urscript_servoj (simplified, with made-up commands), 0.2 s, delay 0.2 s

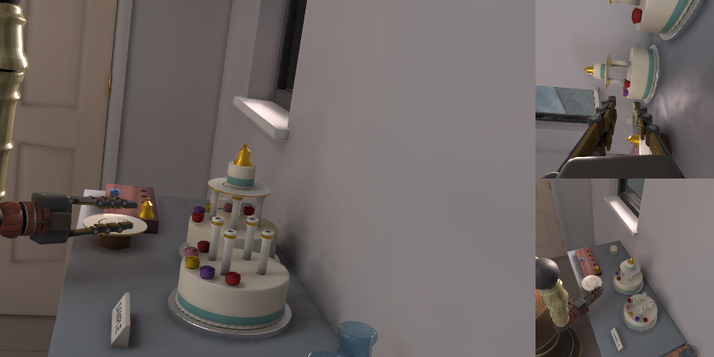R joints 72 19 63 106 -76 -90 75, 397 -251 108, 100 8 -3, -2 -14 -99, 31. Torso joints 248. Base. Camera -105 -1398 509, 58 78 -22, 81 -56 15
servoj([1.2522, 0.3234, 1.0942, 1.8575, -1.3268, -1.5717, 1.3051])
rq_move(195)
set_torso([0.248])
set_base([0.000, 0.000, 0.0000])

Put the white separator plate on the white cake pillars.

servoj([1.3386, 0.4114, 1.0559, 1.7883, -1.6333, -1.5179, 1.4261])
